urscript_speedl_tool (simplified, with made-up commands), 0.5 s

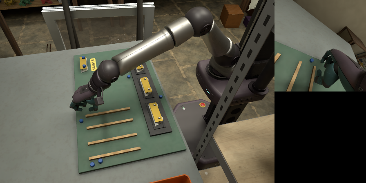R -205 689 505, 0 100 0, -100 0 -1, 13, tips 17 27 106, 17 67 108, 7 43 74, -10 40 66, -21 39 60. Base. Camera 737, 1 75 66, 100 -1 0

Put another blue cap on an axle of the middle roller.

speedl(in_tool([0.021, 0.014, 0.024, 0.00, 0.01, -0.03]), a=5)
rq_move(220)
set_thumb([0.000, 0.000, 0.000])
set_index([0.000, 0.000, 0.000])
set_middle([0.000, 0.000, 0.000])
set_ring([0.000, 0.000, 0.000])
set_little([0.000, 0.000, 0.000])
set_base([0.000, 0.000, 0.000])
